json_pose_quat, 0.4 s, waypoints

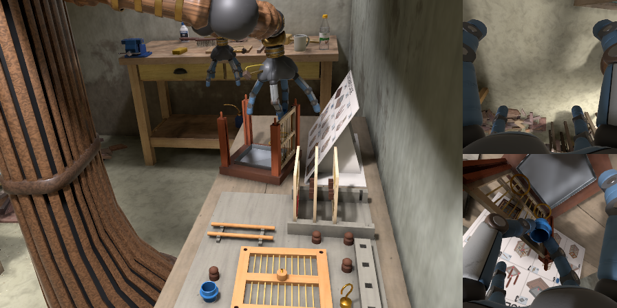R 633 150 209, 10 -5 -99, 30 95 -1, 27, tips 0 -23 178, 116 0 177, 0 23 178, -115 0 177. L 366 939 105, 0 0 -100, 67 -74 0, 195, tips 0 110 179, 110 0 179, 0 -110 179, -110 0 179. Camera 584 -1123 673, -9 89 -44, 100 7 -7
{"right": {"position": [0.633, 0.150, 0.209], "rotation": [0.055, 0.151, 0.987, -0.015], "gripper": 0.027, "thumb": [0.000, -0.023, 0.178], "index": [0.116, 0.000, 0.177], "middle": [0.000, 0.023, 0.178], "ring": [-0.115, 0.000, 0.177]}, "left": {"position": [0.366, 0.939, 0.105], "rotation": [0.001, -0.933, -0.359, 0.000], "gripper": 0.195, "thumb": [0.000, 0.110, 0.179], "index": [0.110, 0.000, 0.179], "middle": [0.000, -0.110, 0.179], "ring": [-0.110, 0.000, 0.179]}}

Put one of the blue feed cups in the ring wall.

{"right": {"position": [0.634, 0.148, 0.169], "rotation": [0.059, 0.152, 0.987, -0.011], "gripper": 0.012, "thumb": [0.000, -0.016, 0.175], "middle": [0.000, 0.012, 0.173]}, "left": {"position": [0.366, 0.939, 0.106], "rotation": [0.000, -0.934, -0.357, 0.004]}}
